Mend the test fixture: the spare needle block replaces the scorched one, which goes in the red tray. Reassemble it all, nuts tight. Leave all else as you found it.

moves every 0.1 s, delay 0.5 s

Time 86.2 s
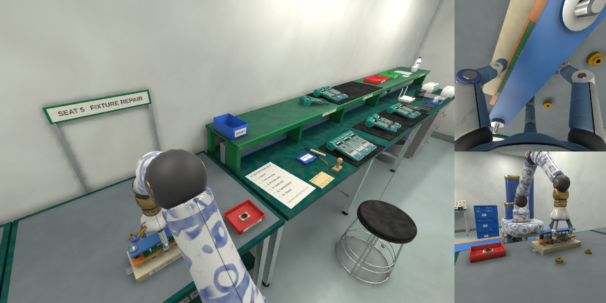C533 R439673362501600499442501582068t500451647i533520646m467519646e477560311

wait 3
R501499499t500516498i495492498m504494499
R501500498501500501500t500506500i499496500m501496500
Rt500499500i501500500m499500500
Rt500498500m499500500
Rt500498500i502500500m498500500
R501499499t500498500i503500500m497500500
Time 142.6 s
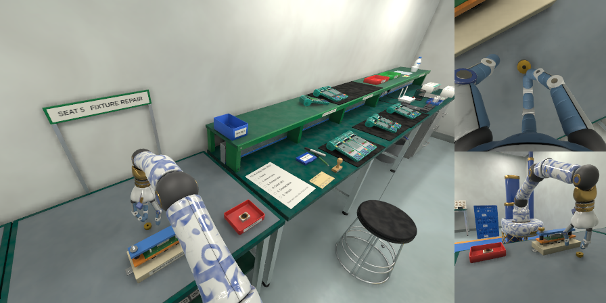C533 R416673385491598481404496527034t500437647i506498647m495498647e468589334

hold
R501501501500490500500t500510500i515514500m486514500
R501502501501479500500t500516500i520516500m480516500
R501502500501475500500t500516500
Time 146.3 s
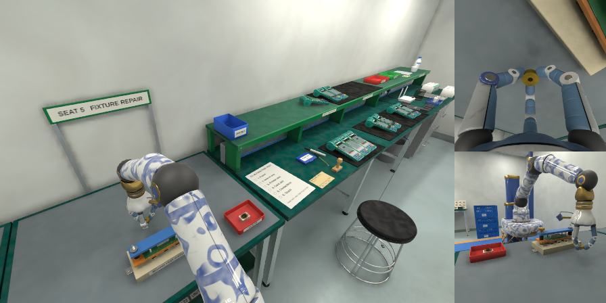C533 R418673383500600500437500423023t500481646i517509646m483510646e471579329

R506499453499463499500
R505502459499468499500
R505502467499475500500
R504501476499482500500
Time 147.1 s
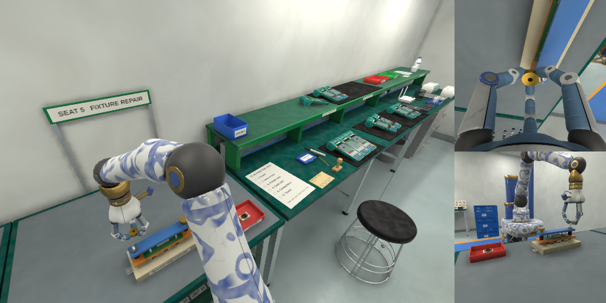C533 R422654353500600501540501408023t500481646i517510646m483509646e485558314

hold
hold
R499500500
R499501501
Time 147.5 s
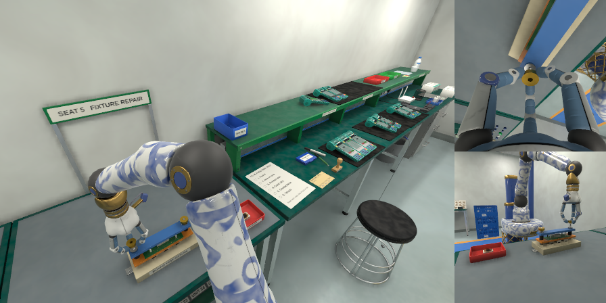C533 R423655346500600501557501418023t500481646i517510646m483509646e487556311

R500503501
R500504500
R500505500
R500505500
R500504500
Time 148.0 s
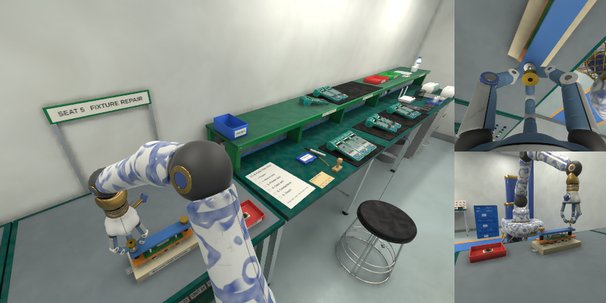C533 R423655346500600500557500418023t500481646i517510646m483509646e487556311

R500504500
R501504500
R501504500
R500504499
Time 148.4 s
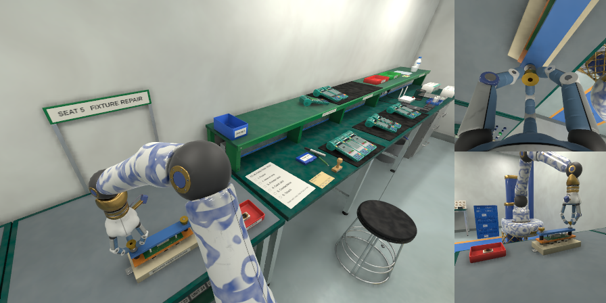C533 R423657346500600500557500418023t500481646i517510646m483509646e487556312

R500505499i486495493m516493491
R500499500
hold
hold
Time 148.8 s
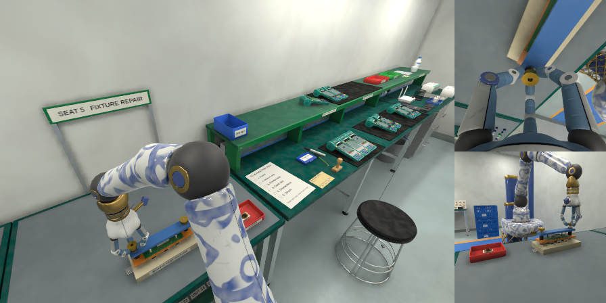C533 R423659346500600500557500418023t500481646i517510646m483509646e486557313

hold
hold
hold
R501500499500508500500
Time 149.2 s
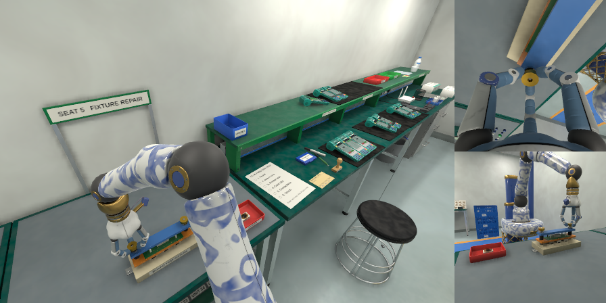C533 R423659346500600500557500418023t500480646i517510646m483509646e486557313

R501500499500519500500i486495494m515492493
R500500499500536500500
R500500500500552500500
R500500500500559500500
R500500500500560500500t499509496
R500500500499560501500
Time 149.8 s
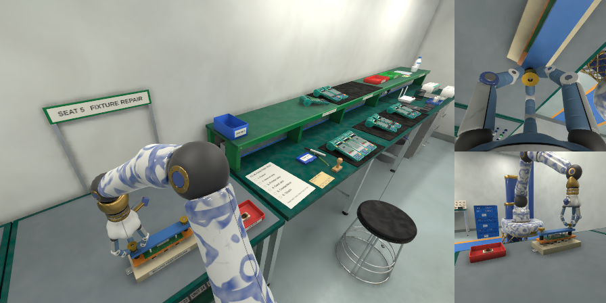C533 R423659346500600500553500415023t500480646i517510646m483510646e486557313

R500500499499560501500
R500500500500560500500
R500500500500555500500
R500500500500535500500
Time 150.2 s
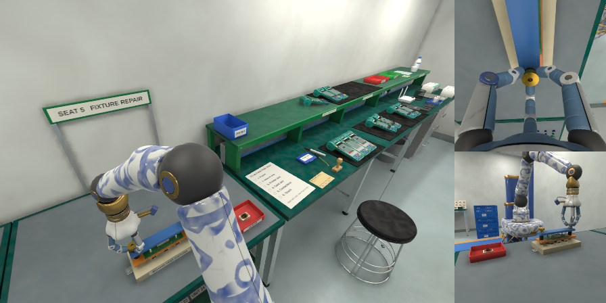C533 R423659346500600500487500401023t500481646i517510646m483510646e483556309

R500500500500513500500
hold
hold
R494500497t500506498i490497496m511494495
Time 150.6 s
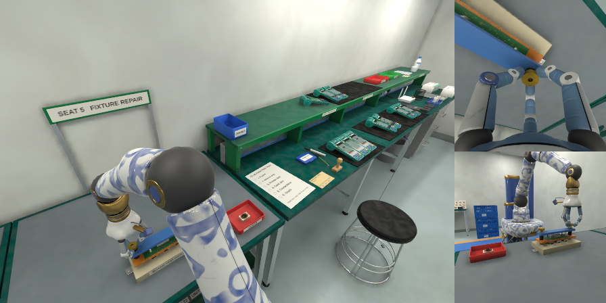C533 R423659346500600500415500448023t500481646i517510646m483510646e480555305

R488500493500499500500t500502499i496499499m504498499
R484500485500496500500t500501499i501501500m500501500
R483501478500493500500t500503498i503502500m499503500
R480501479500491501500t500508497i505502501m497503500
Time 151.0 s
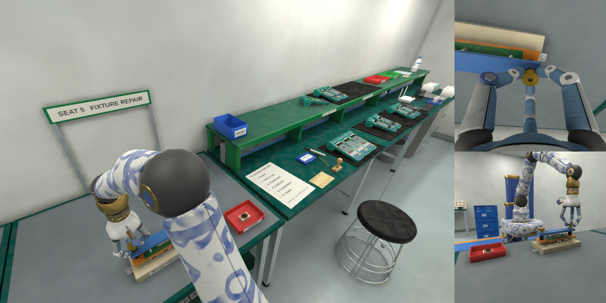C533 R423659346500600500403500477023t500481646i517510646m483510646e479555304

R477500487500491501500t500508497i504502500m496503500
R479500499499491501500t500501499i506503501m494504501
R484500507499491501500t500490500i510506501m490506501
R492500515500491500500t500488501i511507501m489506501
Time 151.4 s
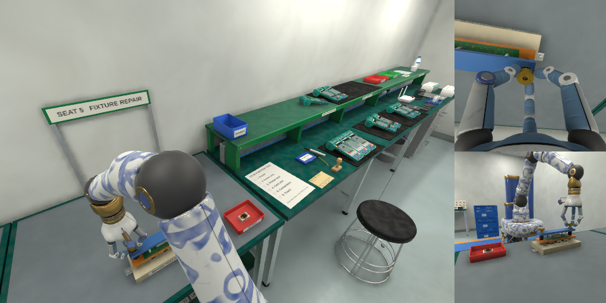C533 R420659343501600501403501475027t500470649i514509645m484508646e477556303

R500500518500491500500t500491500
R510500515500491500500
R519500510501491500500t500495501
R522500500500491500500t500494501
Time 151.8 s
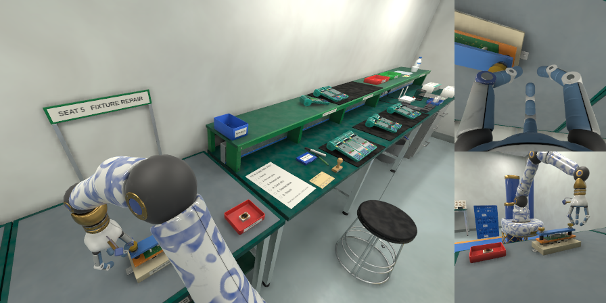C533 R411659338500600500407500463030t500476646i520511646m480512646e474557303

R523500490500492500500t500492502
R519501479500493499500t500494501
R509500475500492500500
R498500477499492500500t500503500
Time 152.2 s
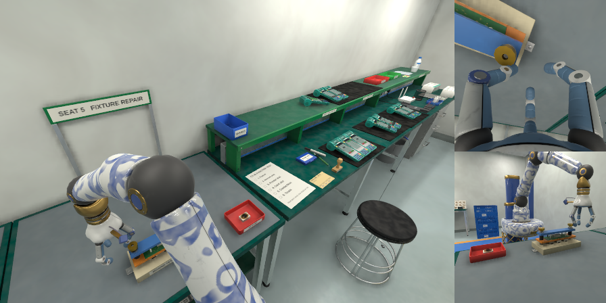C533 R411659344500600500413500451052t500468646i530518647m470517647e473560307

R489500481499492500500t500505499
R482500489500491500500t500507499
R479500500500491500500t500509498
R481499512501490501500t500509499
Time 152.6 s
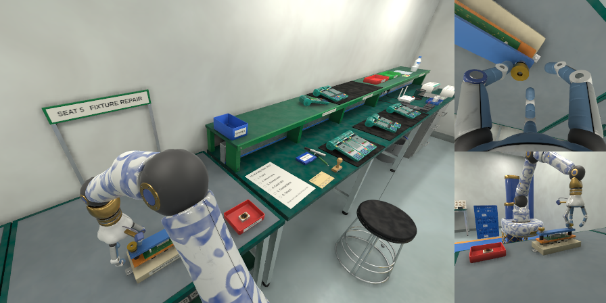C533 R419659342500600501420501440059t500459648i531518647m469518647e479556304

R491501518500490500500
R504500518500491500500
R513500516500491500500t500499500
R521500509500491500500t500495501
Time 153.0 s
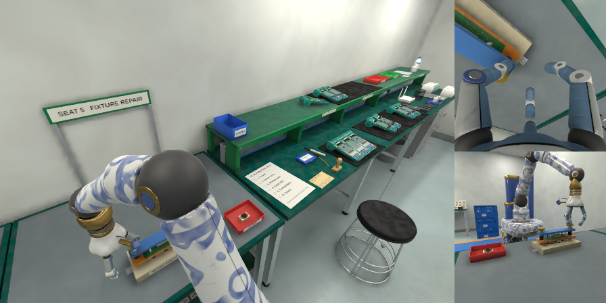C533 R416660334501600500428501431060t500458647i531518647m469518647e478555303

R525500499500492500500t500493501
R526500487500492499500t500492501
R520500479500492500500
R507500477500492500500
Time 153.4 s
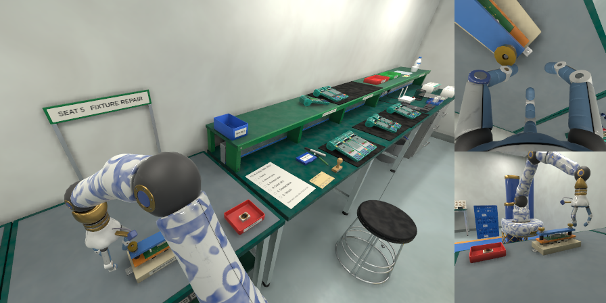C533 R412659340501600500438500422052t500470646i531518647m469518647e476558307

R497500478499492500500t500505499
R487500483500492500500t500507499
R481500492500492500500t500508499
R478500504500490500500t500507499
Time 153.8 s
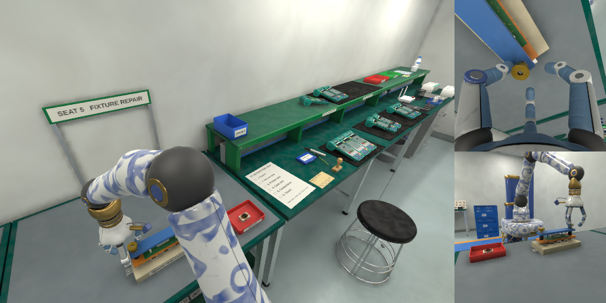C533 R420659340500600501449500414059t500459647i531518647m469518647e481555305

R485501513500490500500
R497500518500491500500t500500501
R507499519500492500500t500498501
R516500514500492500500t500496501
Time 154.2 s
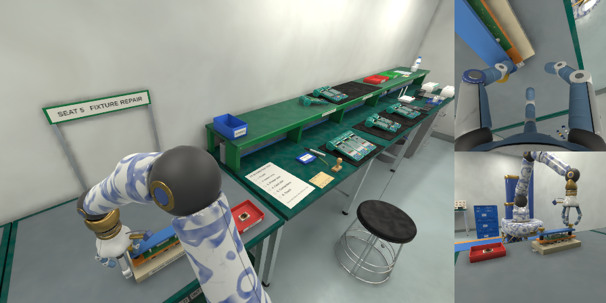C533 R421660333500600500459500409058t500461647i531518647m469518647e482553302

R523500508500492500500t500493502
R529501499500492499500t500492502
R528500489500493500500t500499500
R515500481500492500500
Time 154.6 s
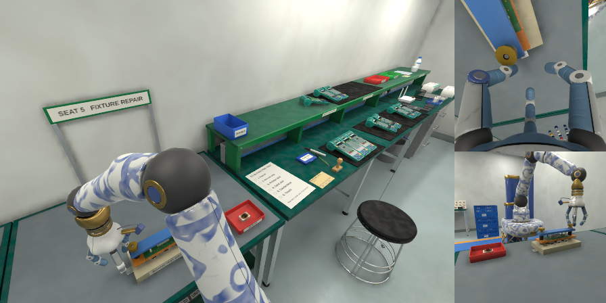C533 R415660337500600500472501404052t500469645i531518647m469518647e479556307

R505500477499492499500t500504499
R494500480500492499500t500505499
R485500485500491500500t500506499
R479500496500491501500t500505499
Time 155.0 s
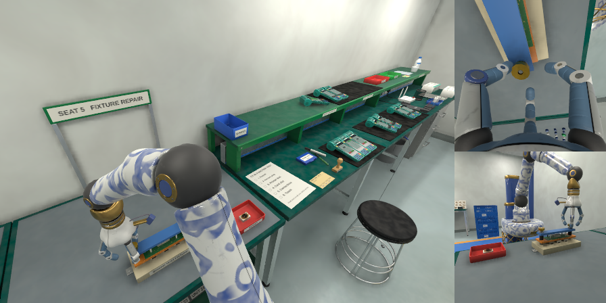C533 R423660340500600500486500401058t500460648i531518647m469518647e484555307

R481501507499491500500
R489500515500491500500t500498500
R498500520500491500500t500497501
R509500520500491500500t500494501
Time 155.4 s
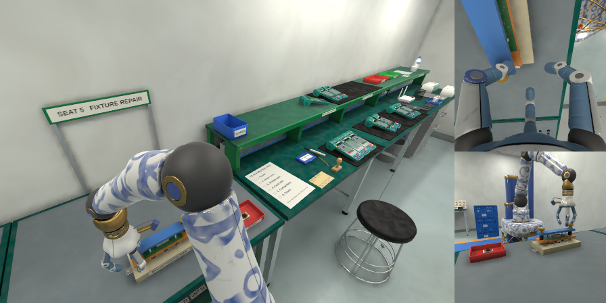C533 R426660333501600500497500400057t500461647i531518647m469518647e486552303

R518500517500492500500t500493502
R527500509500492500500t500493501
R528500499500492500500
R520500488500492499500
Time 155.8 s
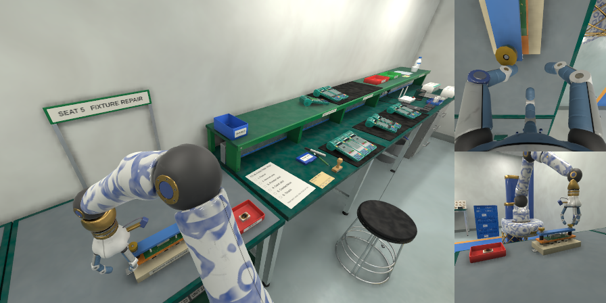C533 R419660334501600500510500401052t500469645i531518647m469518647e483555306

R512500481500492499500t500505500
R502500480500492500500t500506500
R491500481500492500500t500507499
R480500485500491500500t500505499
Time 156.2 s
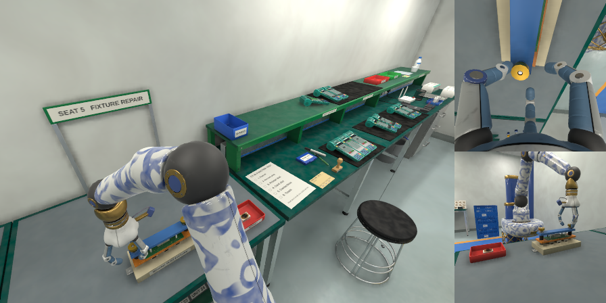C533 R425660341500600500524500403059t500459647i531518647m469518647e487555308

R476501494500491500500
R480500509500491500500t500499500
R487499522500491500500
R499499527500491500500t500498501
